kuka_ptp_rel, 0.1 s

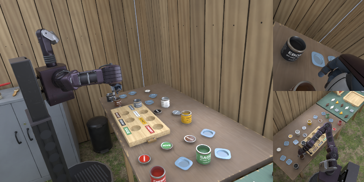R joints 109 63 -120 139 61 -45 44, 384 -117 909, 0 0 -100, 72 69 0, 44, tips 12 0 105, 13 78 106, 5 37 63, -9 34 55, -18 33 50. Torso joints 603. Base. Camera -158 -1182 1374, 52 77 -36, 79 -59 -12

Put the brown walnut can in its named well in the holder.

PTP_REL {A1 -1.26, A2 0.03, A3 -0.21, A4 -0.05, A5 -1.75, A6 0.33, A7 0.59}
GRIP(44.5)
